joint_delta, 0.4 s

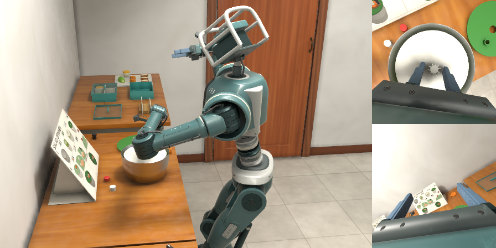R joints 14 46 57 133 -91 86 22, 360 -392 478, 93 35 -10, 29 -88 -39, 110. L joints 72 22 -86 112 -126 86 68, 424 1 132, 34 -13 -93, -36 -93 0, 45. Torso joints 425. Base. Camera -60 1721 1007, 16 -91 -39, -99 -17 0

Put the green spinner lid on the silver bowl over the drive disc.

R437468429495498521418486 L546561559518575544487500 B500500500
